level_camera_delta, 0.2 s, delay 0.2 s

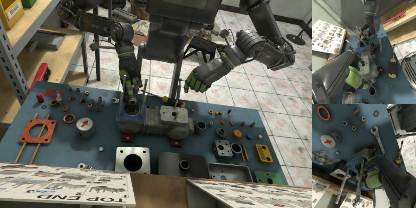R 6 519 483, 31 17 -93, 9 97 21, 11, tips 16 33 124, 24 58 125, 6 59 125, -10 40 60, -21 40 54. L 234 480 519, 0 100 0, 95 0 30, 39, tips 15 -10 124, 15 -84 125, 7 -43 74, -10 -40 66, -21 -39 60. Base. Camera 662, 13 74 66, 98 -18 0

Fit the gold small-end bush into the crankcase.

R502500501500506500489t501517494i499493498m500490496r500500498l500500499 L500500500t500501501i500500500m500500499r500500499l500500500 B500500500
